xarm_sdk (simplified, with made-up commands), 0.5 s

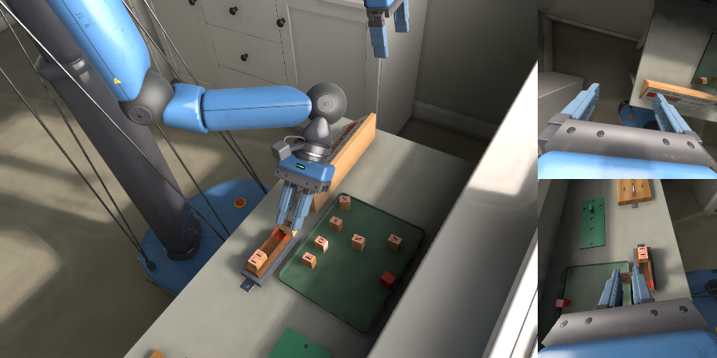R 336 -366 110, -38 -59 -71, -84 54 1, 21. L 582 1 230, 14 -9 -99, -57 -82 0, 94. Base. Camera 400 -796 737, -12 64 -75, 99 1 -16
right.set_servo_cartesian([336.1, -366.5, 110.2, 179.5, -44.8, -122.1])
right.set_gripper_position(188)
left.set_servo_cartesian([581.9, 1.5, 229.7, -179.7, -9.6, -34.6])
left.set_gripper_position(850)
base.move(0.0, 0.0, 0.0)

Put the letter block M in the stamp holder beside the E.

right.set_servo_cartesian([284.4, -378.0, 77.4, 179.6, -45.1, -127.0])
right.set_gripper_position(0)
left.set_servo_cartesian([581.8, 1.4, 229.8, -179.7, -9.6, -34.6])
base.move(0.0, -0.2, 0.0)
